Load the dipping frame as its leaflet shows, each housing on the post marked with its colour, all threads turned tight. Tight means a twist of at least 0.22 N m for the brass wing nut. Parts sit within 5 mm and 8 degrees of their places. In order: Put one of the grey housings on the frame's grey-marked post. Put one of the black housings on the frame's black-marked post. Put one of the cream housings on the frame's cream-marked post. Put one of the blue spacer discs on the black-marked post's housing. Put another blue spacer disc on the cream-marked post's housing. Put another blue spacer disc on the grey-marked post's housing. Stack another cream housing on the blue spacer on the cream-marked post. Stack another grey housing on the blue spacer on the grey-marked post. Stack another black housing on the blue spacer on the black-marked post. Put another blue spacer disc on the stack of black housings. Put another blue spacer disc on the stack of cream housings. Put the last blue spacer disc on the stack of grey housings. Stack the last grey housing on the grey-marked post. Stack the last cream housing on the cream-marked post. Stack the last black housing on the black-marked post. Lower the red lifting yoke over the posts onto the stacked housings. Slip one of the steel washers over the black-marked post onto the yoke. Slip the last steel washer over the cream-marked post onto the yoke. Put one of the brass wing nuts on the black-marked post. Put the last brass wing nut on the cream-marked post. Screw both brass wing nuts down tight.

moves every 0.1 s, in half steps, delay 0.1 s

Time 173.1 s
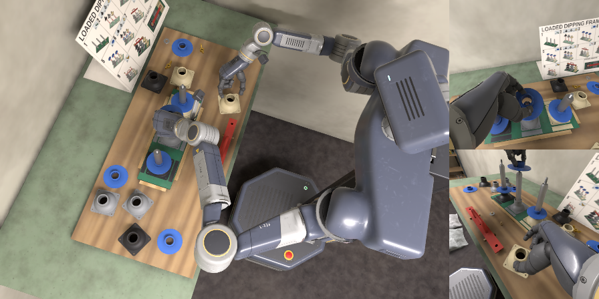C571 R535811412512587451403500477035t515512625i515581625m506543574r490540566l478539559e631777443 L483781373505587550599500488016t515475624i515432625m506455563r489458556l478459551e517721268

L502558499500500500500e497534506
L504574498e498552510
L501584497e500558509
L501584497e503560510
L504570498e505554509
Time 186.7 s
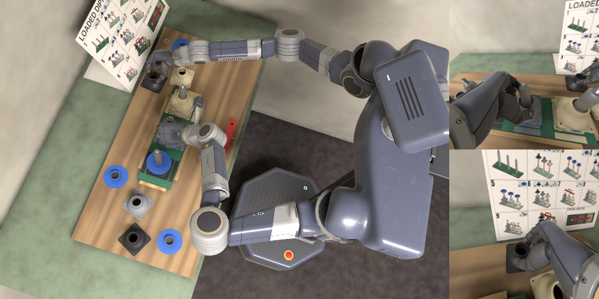C571 R463819431464587465431500573022t516521624i515571625m506544574r490540566l478539559e579767437 L482800374492587549599500515029t515484625i515425626m507455564r490458556l478459551e514731278

R504496498 L501400493500510500500m500500506l500501503e507436478
R504486498t500509498i501491498m500500498r500501498l501500499 L502400478500512500500m500501505e513432461
R504470498t501516496i502484495m500500497r500500497l501500497 L504410460500514500500r500500502l501500502
R502444499t501517496i502483495m500500497r500500497 L505436432500514500500m500501502r500500502l501500502
R501422497t501519495i502482495m500500497r500500497l501500497e494468519 L503466408502514499500r500500502e542474403
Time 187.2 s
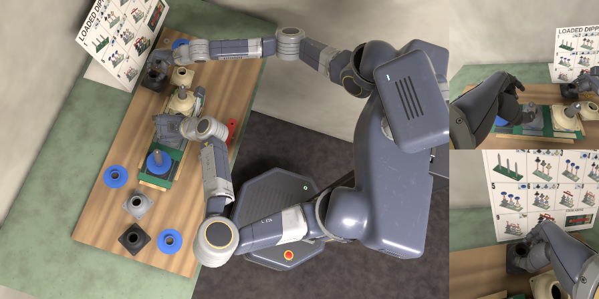C571 R463816431464587465431500573019t515522624i515569625m506544572r490540564l479539558e579767438 L483775369497587550600500506036t515488625i515419626m506456573r490460563l478461556e517714269

R503408494500498500500m500500497r500500497e493460522 L503496399502514499500r500500502l500500502e547506396
R503402489m500500497r500500497l500500498e491460518 L504516396500514500500l500500502e551534396
R504404478500498500500t501518496m500500497r500500497l500500498e487462514 L505524398500514500500e559526406
R506410460e484464508 L503526399500514500500e566506420
R510420445500496500500i503482495m500500497r500501497l500501498e480468501 L504526401500514500500e567496431
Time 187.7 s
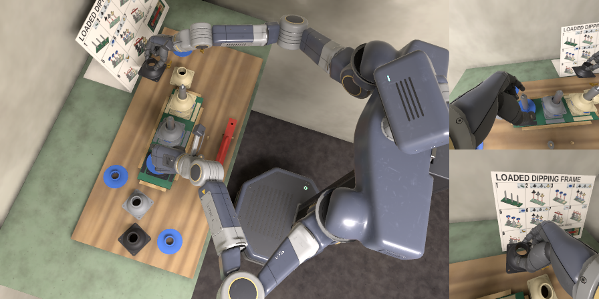C571 R464792428464586465431500572018t515523624i514569625m506544568r490540560l479539554e578757443 L483774342503587550600500493035t515488625i515418626m506457574r490460566l478461559e532715240

R510432429e477474494 L506526400500514500500
R513448418500498500500m500500497e473480487 L506526400500514500500
R514458411500498500500m500501498r499501499l500501499e470484482 L503526399499514498500e567524451
R512466408500496500500e468484478 L503526399497516499500e569562450
R513472405e465488473 L504528401500516500500e571584458
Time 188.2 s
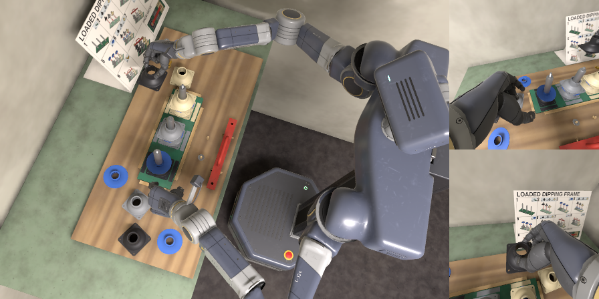C571 R467774405465586464429500570018t515523624i515569625m506544563r490541557l478541552e571750441 L484782311511587549598500479035t515488625i515418626m506457574r490460566l478461559e556719221

R515476404r500501499l500501499e463488468 L506534404500516500500e564588471
R515480404500498500500e461486464 L507544410498516501500e552586484
R513484405499496498500e462486461 L506560425498516501500e537580497
R513486405e461490455 L504576439500514500500e520576508
R515490404500496500500e463492452 L503588458498514501500e505570513
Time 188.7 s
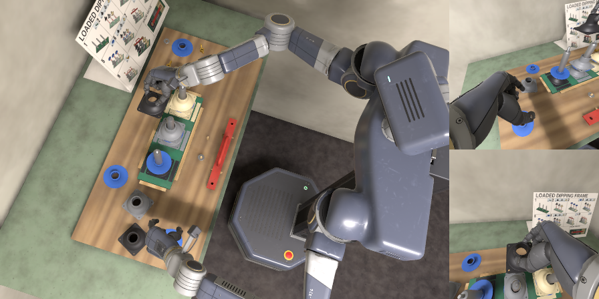C571 R470769378466587464427500568019t515523624i515569625m506545563r490542556l478542551e560746430 L485796286518586547594500466035t515488625i515418626m506457574r490460566l478461559e570743217

R515496404e464492449 L502594474498514501500e497566520
R516500406e466492443 L503582489498512501500e489554522
R515502408500498500500e469494442 L504562498498510501500e487538518
R514502425e476496450 L503534501
R511502444498498501500e483500459
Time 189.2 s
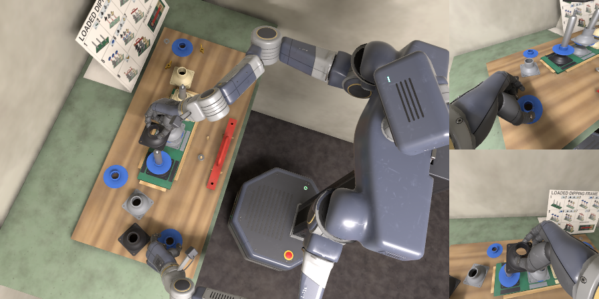C571 R473768354467587463426500567019t515523624i515569625m506545563r490542556l478542551e553745418 L486817281522586545590500456035t515488625i515418626m506457574r490460566l478461559e569755221

R507500471e492498480
Re496496493
hold
hold
hold
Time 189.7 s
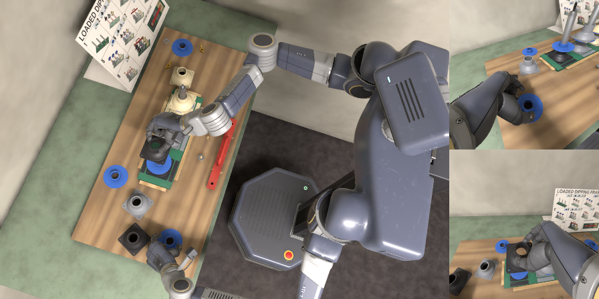C571 R474769346467587462425500566019t515523624i515569625m506545563r490542556l478542551e551744413 L486818281522587545590500455035t515488625i515418626m506457574r490460566l478461559e568756221

hold
R504498503
hold
L502498504
R502498504
hold
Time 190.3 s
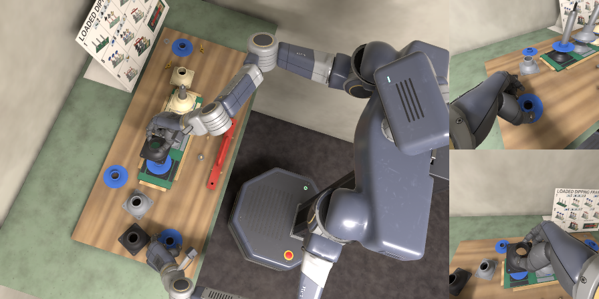C571 R474769346467586462425500566019t515523624i515569625m506545563r490542556l478542551e551744413 L485818281522587545590500455035t515488625i515418626m506457574r490460566l478461559e568756221

hold
R505524502
R505554502
R504574500
R503586501e513540500
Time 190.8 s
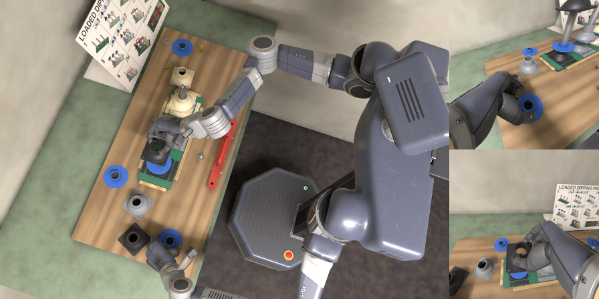C571 R474779346467587462425500566019t515523624i515569625m506545563r490542556l478542551e553750413 L485818281522587545590500456035t515488625i515418626m506457574r490460566l478461559e568756221

R504590503e515540499
R504586503e514536497
R504570500
R504550503
R504532503
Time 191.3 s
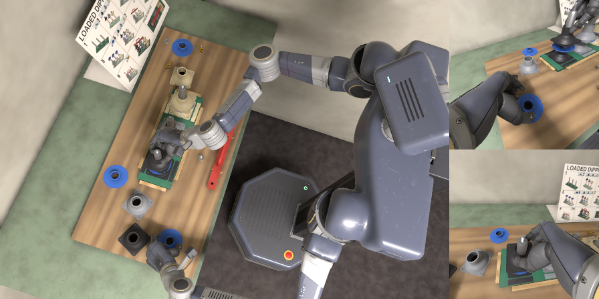C571 R475801346467586462425500566019t515523624i515569625m506545563r490542556l478542551e556760413 L485818281522587545590500456035t515488625i515418626m506457574r490460566l478461559e568756221

R504518503
R503508501
hold
hold
Rt501514497i502486497r500501500 L504518503t500496500i500504500
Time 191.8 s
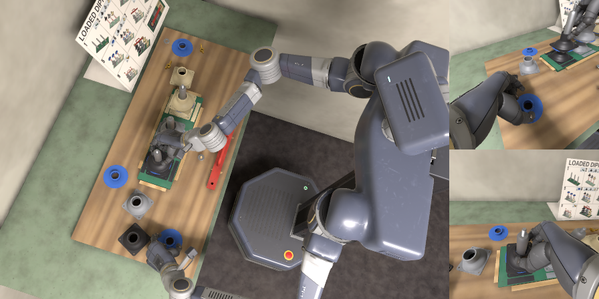C571 R475803346467586462425500566019t515523624i515569625m506545563r490542556l478542551e557761413 L486818281522587545590500456035t515488625i515418626m506457574r490460566l478461559e568756221

Rt501505499i501495499 L504538503t500495500i500505500
Rt500499500i500501500r500499500 L504540503i500505500
Rt500498500i500502500r500499500 L502530504t500496500i500506500
R503498501t500497500i500503500 L502516504t500496500i500506500
R503492501t500496500i500504500 Lt500496500i500506500
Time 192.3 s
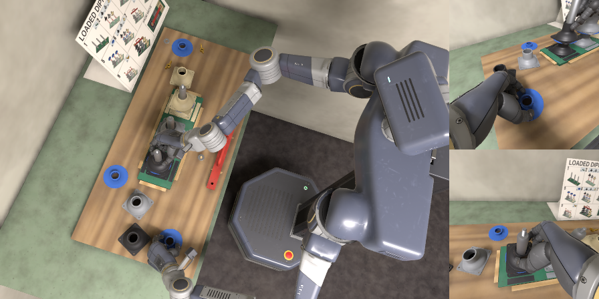C571 R475803346467587462425500566022t515520624i515571626m506545563r490542556l478542551e557761413 L486827281522586545590500456026t515482625i515426626m507457574r490460566l478461559e568761224

R503466501t500490500i500510500m500499505r500500503l500498504 Lt500496500i500506500
R502436504t500493500m500498507r500499503l500499503e488470507 Lt500495500i500506500
R504416516502498499500m500498507r500499507l501498506e489460517 Lt499495500i500506500
R506408533m500500506l501500503e494460528 L503496501t499495500
R510418558m500501504l500500503e508468545 L503488501t500497499i501505499
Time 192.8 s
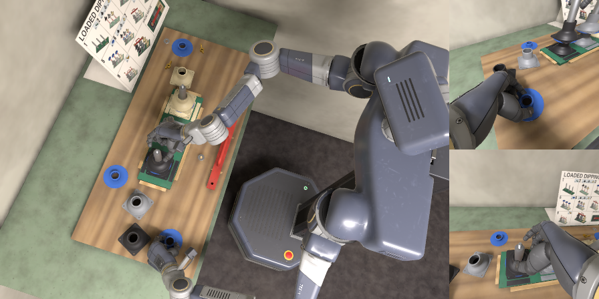C571 R475786350467587463425500566034t515513624i515581625m506543571r490541562l479540556e555753417 L486826281522587545590500455018t515478625i515432626m507457574r490460566l478461559e568761224

R512436579500498500500m500501503r500500502l500500502e523480560 L504474503t501491498i502511497m500500498r500500498l500500499
R512460595r500500502e536492569 L500450513500498500500t501490498m500500497r500500497l501500497e495468487
R514478603r500500502e545500569 L498430526500496500500t501491498i501508498m500500497e489454483
R515488605500498500500l500500501e553504567 L496420543500496500500m500500497r500500497l501499497e479448486
R513494606e557506561 L492418558500494500500m500500497r500500497l501499498e470444491
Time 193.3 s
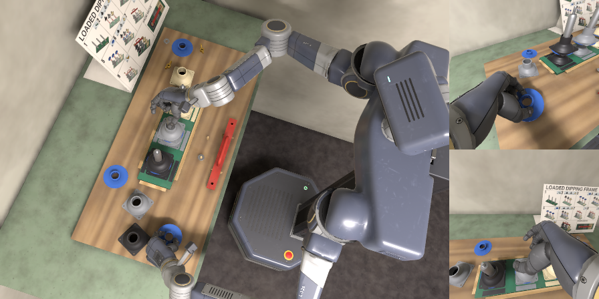C571 R478776375468587462424500565035t515512624i515581625m506544574r490541565l478540558e566751435 L485812287521587545591500458017t515477624i516434626m507457571r490460563l479461556e566751220

R513496606e558506555 L491422568500494500500m500500497l500500498e460442496
R515496605498498501500l501499501e560506550 L490426571500494500500m500500497r500500497l500500498e454440504
R515494605e559504543 L489428574501494502500e449438511
R513494606500498500500e556502538 L488430576503494501500m500500497r500499497l500499498e447434519
R513496606e553500531 L488432576502494499500e442434524
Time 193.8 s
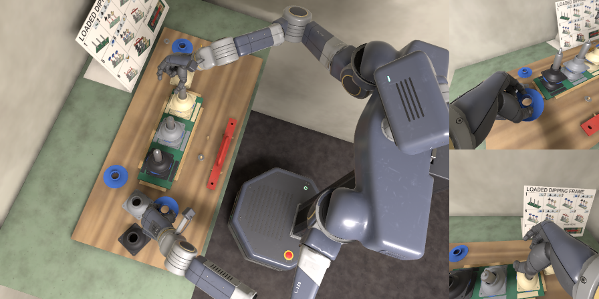C571 R481775402468586461423500563035t515512624i515581625m506544574r490541566l479539560e580752447 L481794304519587546593500462017t515477624i516434626m507457567r490460559l479460554e557737220

R515494605e551498528 L488434576500494500500
R515494605e546498523 L489442583501492502500m500499498r500499499l500499499
R515494605500498500500e542498519 L488450588501492502500
R515494605e535496515 L486462593500494500500
R513496606e529494512 L484476594502494499500e439474568
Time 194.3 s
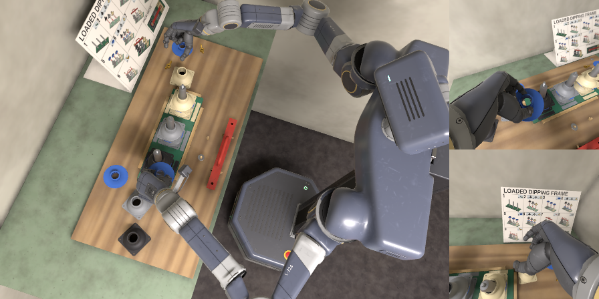C571 R484773434469587461422500562035t515512624i515581625m506544574r490541566l479539560e596752455 L477777330516587547595500468018t515477624i516434626m507456564r490458557l478459552e537715234

R513498606e521494509 L485488583502494499500e448502559
R514498603501498502500e515496508 L490496566500496500500e458506549
R516512598e511500503 L496500536
R514532590 L502500508501498502500
R511558573500498500500 L503498496
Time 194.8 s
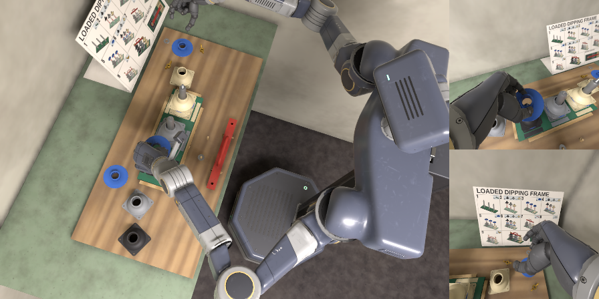C571 R487776461469586460421500561035t515512624i515581625m506544574r490541566l479539560e600751457 L474776345515587548596500471018t515477624i516434626m507456564r490458557l478459552e528714245

R509582552
R503596528
R501602511e494538480 Lt502492499r500499499
R501604502502498499500e493536479
R504600498e489538474
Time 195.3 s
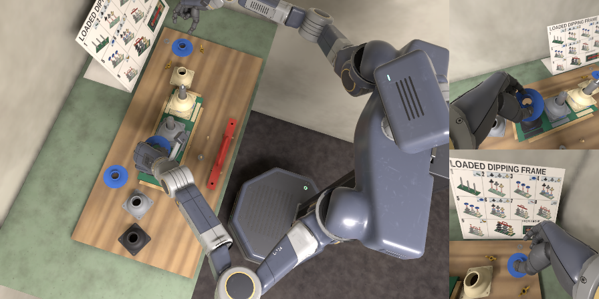C571 R488804471470587459420501560035t515512624i515581625m506544574r490541566l479539560e599762451 L474776345514586548596500472018t516477625i516434626m507456564r490458557l478459552e528714245

R504582498e487532475
R503560496e488520481
R504534498
hold
hold
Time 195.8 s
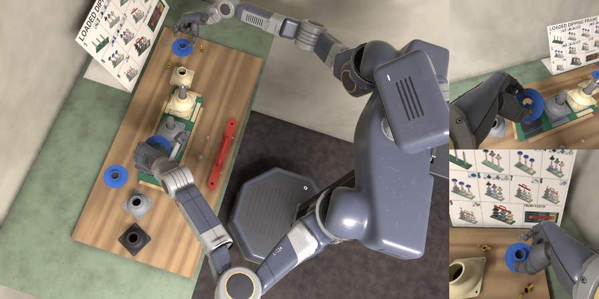C571 R488818471471587460420501560035t515512624i515581625m506544574r490541566l479539560e598768447 L474776345514586548596500472018t517477625i516434626m507456564r490457556l478459552e529714245

hold
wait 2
R501496497
R500496496 L501500497
hold
R501498497
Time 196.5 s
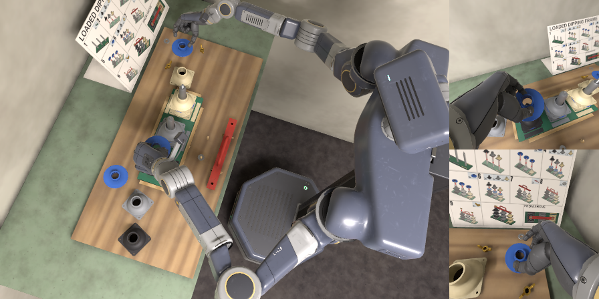C571 R488818471471587460420501560035t515512624i515581625m506544574r490541566l479539560e598768447 L474776345514586548596500472018t517477625i516434626m507456564r490457556l478459552e528714245

hold
hold
L502512499498500501500
L502526499496500502500
L502534499t499491498
L502536499498500501500
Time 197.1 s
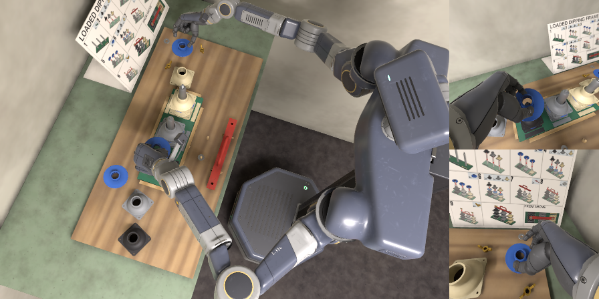C571 R488818471471587460420501560035t515512624i515581625m506544574r490541566l479539560e597768447 L473780345514587547596500472018t517477625i516434626m507456564r490457556l478459552e527716245

L504550498
L504560498e489534510
L502556499e491528509
L502542499
L504528498
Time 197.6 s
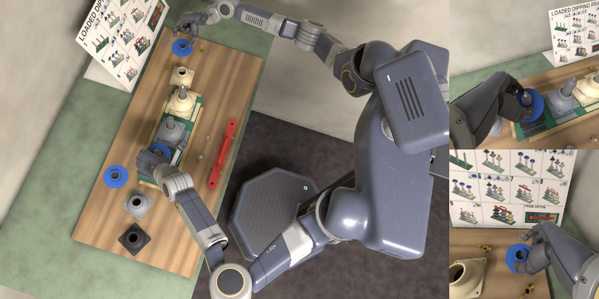C571 R488818471471587460420500560035t515512624i515581625m506544574r490541566l479539560e598768447 L473793345514588546596500471018t515477624i515434626m507456564r490457556l478459552e526723247

L504518498
hold
hold
Lt501492498
L502500499
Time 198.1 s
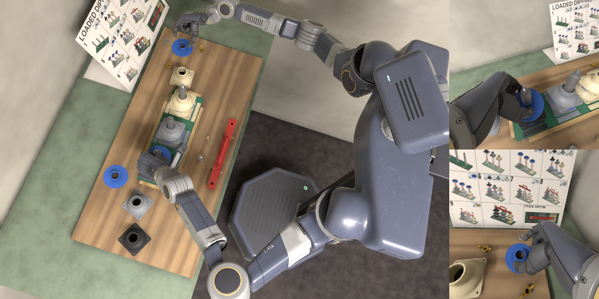C571 R488818471471587460420500560035t515512624i515581625m506544574r490541566l479539560e598768447 L474798345514588546596500471018t515477624i515434626m507456564r490457556l478459552e525726247

R502502499t500504500i500496500 Lt501494499i500506499
R503518496t500505500i500495500 Lt500498500i500502500
R503536496t500505500i500495500 Lt500501500i500499500
R501538497t500504500i500495500 Lt500502500i501498500
R501530497t500504500i500494500 Lt500503500i501497500
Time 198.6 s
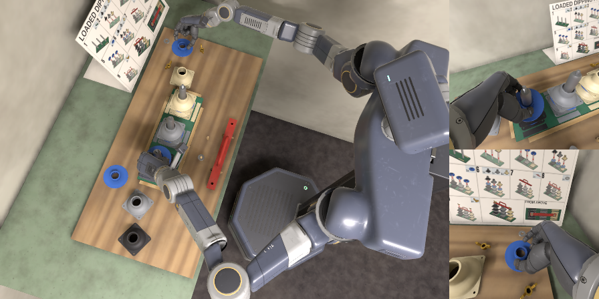C571 R488823471471587460420501560028t515517624i515576626m506544574r490541566l479539560e597769446 L473798345513588546596500472020t516478624i515433626m507456563r490457556l478459552e525726247

R502516499t500504500i500494500 L502498499t500504500i500496500
Rt500504500i500494500 L502494495t499512500i499487500m500501505r500501502l500501502
Rt500504500i500494500 L495484473500498500500m500501507r500502507l501502505
Rt500504500i500494500 L485478449500492500500t500505500m500501507r500502506e518478475
Rt499499500i500494500 L474482442502480499500t500499500i500498500m499500506l500501502e517484477
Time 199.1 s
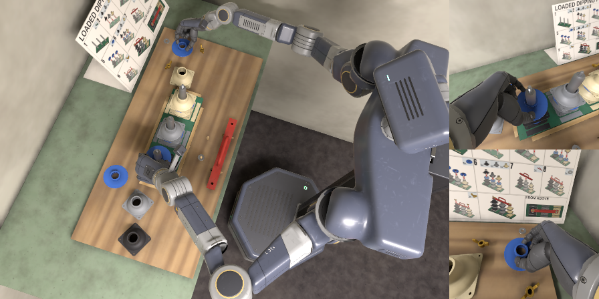C571 R488827471470587460420500560019t515522625i515568626m506544574r490541566l479539560e595771445 L471795339512588547597500474037t515490624i515419626m507457570r490459562l479461556e528723244

R503496496t500504499i501495499 L465492446502468499500r500500502l500500502
R504488498t501511498i502490497m500500498r500500498l500501498 L454510461501462502500r500500502
R503474496t501518496i502487495m500500497r500500497l501500497e504486507 L448528478501462502500
R502450487t501511498i501492498m500500497l501500497e512482514 L447538494500462500500r500500502l500500502
R501428472t500508498i500494498m500500497r500500497l501500497e521482518 L447542503500462500500m500500501
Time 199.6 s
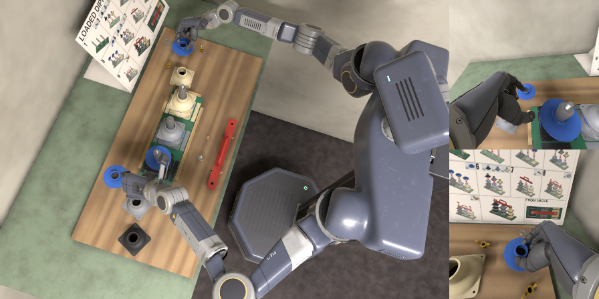C571 R488820469470587460420500560017t515523624i515566625m507544571r490541563l479539557e598769447 L457799330496587549600500508035t515487624i515419626m506457574r490460565l478461558e528731244

R504420452t501508498i501492498m500500497r500500497e526484520 L450546508501462502500
R506418438t501510498i501490497m500500497l500500498e523484517 L453548514501462502500
R507422428t501512498i501488497m500500497r500500497l500500498e516486514 L454548515500462500500
R506428422t501514497i502487496m500500497l500500498e508484511 L454546515500462500500
R504430421t501516497i502485496m500500497r500501497l500501498 L457542513501464502500
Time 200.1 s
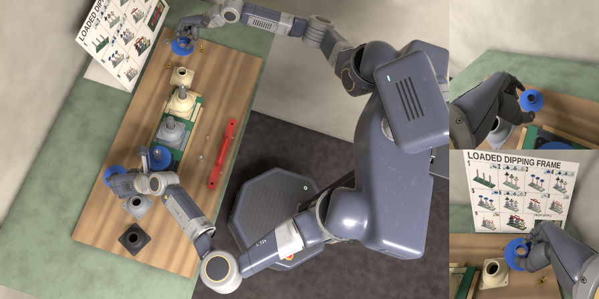C571 R489799452470587460420500560017t515523624i515566625m507544567r490540559l479540554e604765451 L443813333479587545590500543035t515487624i515419626m506457574r490460566l478461559e521746260

R505430423t502517496i503484495m500500497l500501498 L465538511499470503500
R507432419 L481522508498482501500
R505434416m500501498r499501499l500501499e480480506 L496504502500494500500
R505440411r499501499e473478505
R507450406e468482499
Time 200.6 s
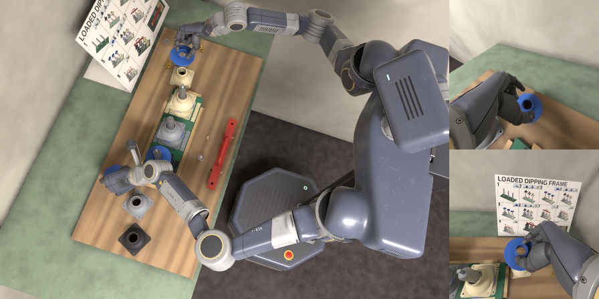C571 R490781430470587460420500560017t516523624i516566625m507545563r490542557l478541551e601760453 L437818335472587542583500555035t515487624i515419626m506457574r490460566l478461559e520750269

R507464401e463488495
R505476402t501517496r500501499e459492490
R505488411e461498487
R506498429t501514497i502486496e467502484
R505502459t500512497i501488497e481504490
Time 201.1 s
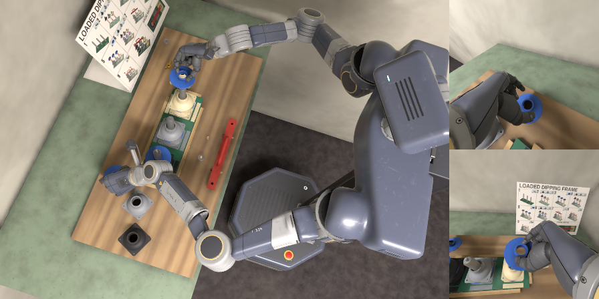C571 R491776407470587460420500560017t516523624i516566625m507545563r490543556l478541551e593759451 L437818335472587542583500555035t515487624i515419626m506457574r490460566l478461559e520750269

Rt500507499i500493499e494500497
R502498499
hold
hold
L502500499
R502506499501500502500
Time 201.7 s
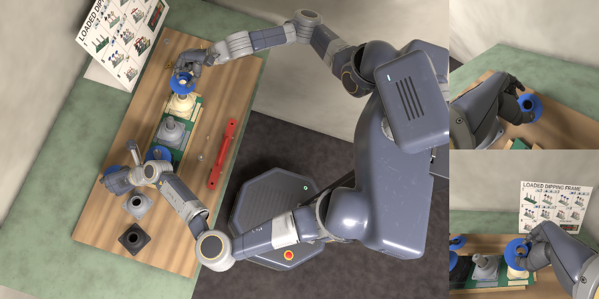C571 R491776404471587460420501560018t515523624i515567626m507545563r490543556l478541551e590759450 L437818335472587542583500555035t515487624i515419626m506457574r490460566l478461559e520750269

R502520499
R502530499501498502500
R503534501
R503542501
R502556499e515528490
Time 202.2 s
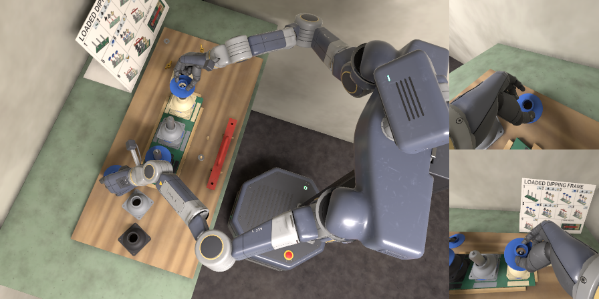C571 R491783404470587460419499559018t515523624i515567626m507545563r490543556l478541551e593764448 L437818335472587542583500555035t515487624i515419626m506457574r490460566l478461559e520750269

R502560499e515526490
R502548499e511522490
R503534501e509518491
R503524501e506512494
R502512499e501506497
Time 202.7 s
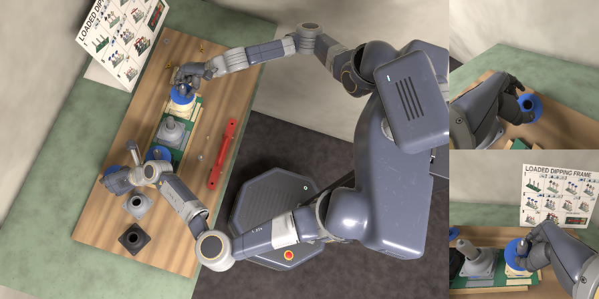C571 R491797404470587460419499559018t515523624i515567626m507545563r490543556l478541551e597770445 L437818335472587542583500555035t515487624i515419626m506457574r490460566l478461559e520750269

R504504498e499502498
Re497500499
hold
R502498499
Rt500504499i501496499 L502508499t500495500i500505499
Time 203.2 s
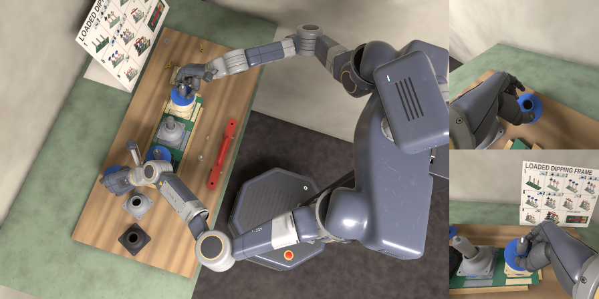C571 R491798404470587460419499559018t515523624i515567626m507545563r490543556l478541551e597770445 L437818335472587542583500555035t515487624i515419626m506457574r490460566l478461559e520751269

Rt501500500i500499500 L500528500
Rt500498500i500502500 L501538502i500505500e501516520
Rt500497500i500503500 L503534501t500496500i500504500e500512518
Rt500496500i500504500 L503522501t500496500i500504500
R502498499t500493500i500509500m500499503r500499502l500499502 L504510498t500496500i500505500
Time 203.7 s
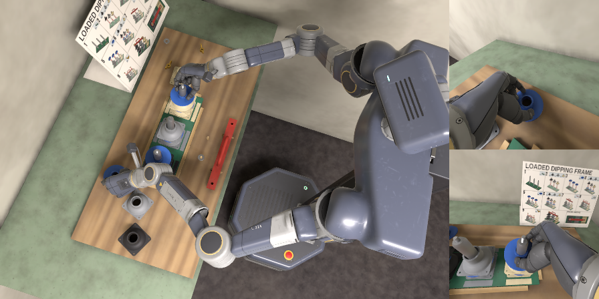C571 R491798404470587460419499559022t516520624i515569626m507545563r490543556l478541551e597770445 L437826335472587542583500555026t515482624i515425625m506457574r490460566l478461559e520753271

R511490508t500491500i500512500m500500506r500497503l500499504 Lt500496500i500505500
R524480528t499494500m500500506r500498506l500499503 Lt500496500i500504500
R532480551m500500506r500499504l501499505e541490521 Lt500496500i500505500
R534488573m499499505l501499504e551486523 Lt499496500i499505500
R521506582m499499504r500500502l501499504e543488518 L503492501t500499500i500501500
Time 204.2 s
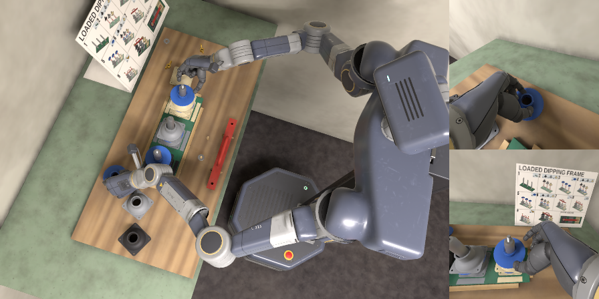C571 R497794415470587460419499559036t515512624i515582626m507544572r490540562l479539557e606769449 L437827335472587542583500555018t515477625i515431626m506457574r490460566l478461559e520754272

R499528580r500500502l500500502e525494509 L503484501t500493498i501506498m500500499r500500499
R482546573499502498500t500501500r500500502e503498501 L502466499500502500500t501486496i502513496m500500497r500500497l501500497
R471556565m500500501r500500502l500500501e487500498 L503442501500504500500t501483495i502517495
R470552550r500500502 L509420504500506500500m500500497r500500497
R475542538 L521410514500510500500t501484496m500500497r500500497l501499498e495454473
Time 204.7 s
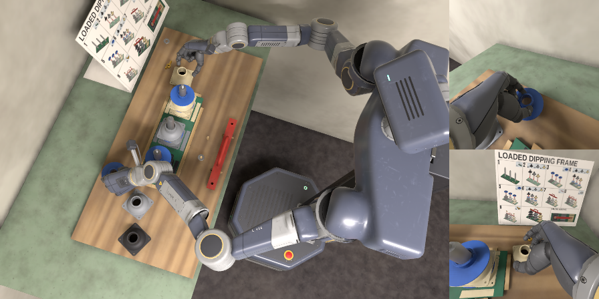C571 R493806433471587460420501560035t515512624i515582626m506543574r490540565l478539559e608768450 L437817336473587542584500554016t515475624i515432625m506457572r490460563l479461557e520750269

R485526524 L534408525500512500500m500500497l501499498e495450478
L545414533500512500500m500500497r500500497l500500498e496456484
R502500499 L553422540500514500500m500500497l500500498e494462494
L558428546500514500500m500500497r500499497l500500498e493466504
L561434551500514500500e493466508
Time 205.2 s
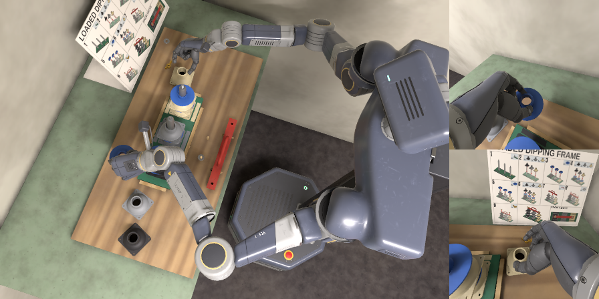C571 R490810437470587460420500560035t515512624i515582626m506543574r490540566l478539560e605768449 L450791346478587545590501543016t515475624i515432625m506457566r491459559l479460553e518736263

L565440554502514499500m500500497l500499498e493470513
L567446555502512499500r499499498e492478520
L571454558499512498500e491476525
L575464560500514500500m500499499r499499499l500499499e490482532
L576474562500514500500e490488537
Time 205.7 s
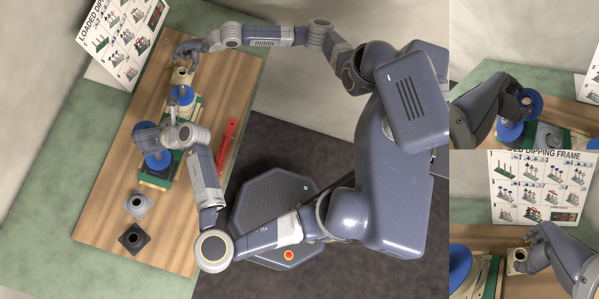C571 R490811437470587460420500560035t515512624i515582626m506543574r490540566l478539560e605768449 L469778362484587548595500531016t515475624i515432625m506456563r490458556l478459551e516729269

L571486558500512500500e491494539
L562496549500510500500e493502538
L542500532500506500500e495504525
L520500512e498500513
L505500502502502499500
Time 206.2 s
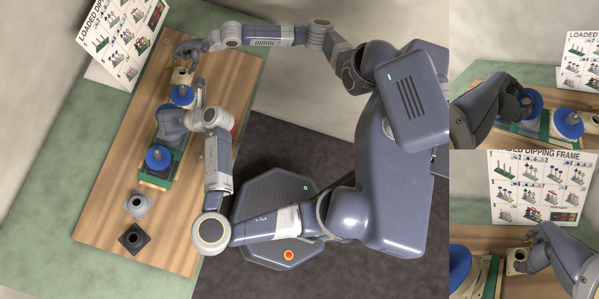C571 R490811437470587460420500560035t515512624i515582626m506543574r490540566l478539560e605768449 L483776374488587548597501524016t515475624i515432625m506456563r490458556l478458551e514728277

hold
hold
R502498499 L503514496499500498500
L501528497
L501534497
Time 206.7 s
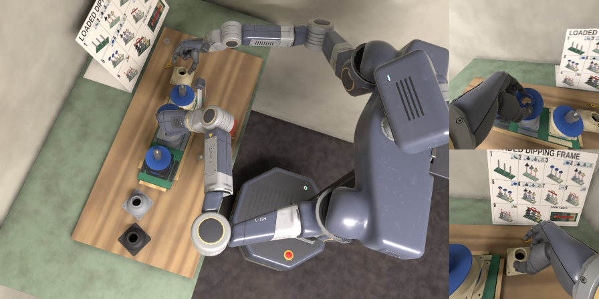C571 R490810437470587460420500560035t515512624i515582626m506543574r490540566l478539560e605768449 L483779373489587548597499523016t515475624i515432625m506456563r490458556l478458551e514730277

L501536497
L503548496e501522506
L504560498e502528508
L502554499e503530505
L501540497e503524505
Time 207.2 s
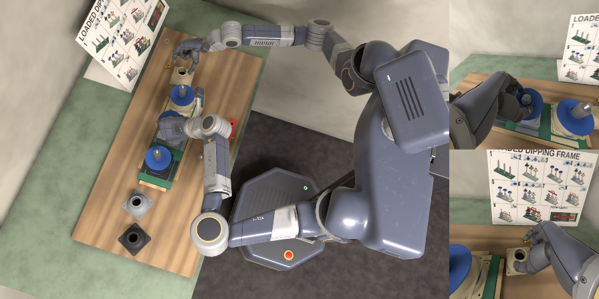C571 R489810437470587460420500560035t515512624i515582626m506543574r490540566l478539560e605768449 L483793374489587548597499523016t515475624i515432625m506456563r490458556l478458551e515737277

L503526496e502514504
L503518496
L501508497
hold
hold
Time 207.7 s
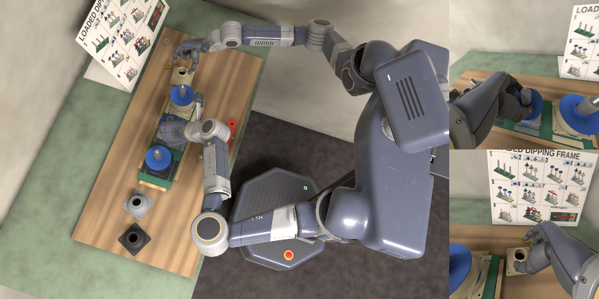C571 R490810437470587460420500560035t515512624i515582626m506543574r490540566l478539560e605768449 L483798373489587549597500523016t515475624i515432625m506456563r490458556l478458551e515740278

Lt502488497i502512497r500499500
Lt500496499i500504499
Lt500501500i500499500r500501500
Lt500502500i500498500r500501500
Lt500503500i500497500
Lt500504500i500496500
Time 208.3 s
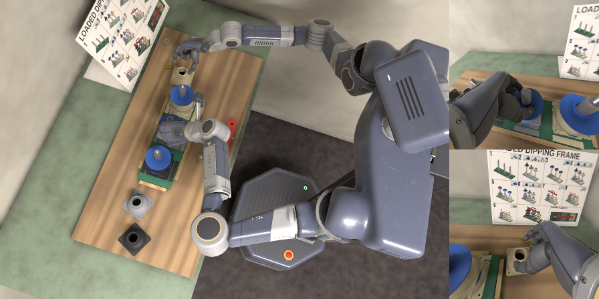C571 R489810437470587460420500560035t515512624i515582626m506543574r490540566l478539560e605768449 L483798373489587548597499523019t515477624i515430625m506456563r490458556l478458551e515740278

Lt500510500i500490500m500501505r500500503l500502504
Li500491500m500500506r500501503l500501503
Lm500499507r500501507l501502506
Lm500500506l500500503
Li500499500m500501505l500500503
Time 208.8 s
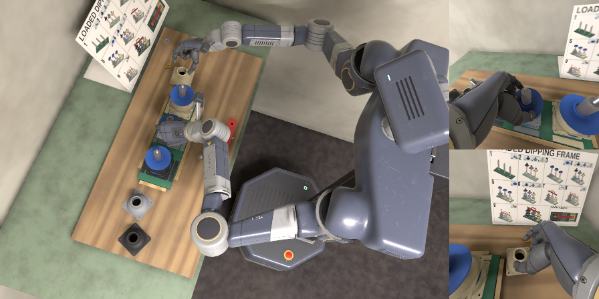C571 R489810437470587460420500560035t515512624i515582626m506543574r490540566l478539560e605768449 L483798373489587548597500523035t515487624i515420625m506456571r490459563l478460556e515740278

Lr500500502l500500502
Lr500500502
Lr500500502
Ll501500501
L502498499
L503492496
L505472484l500501501
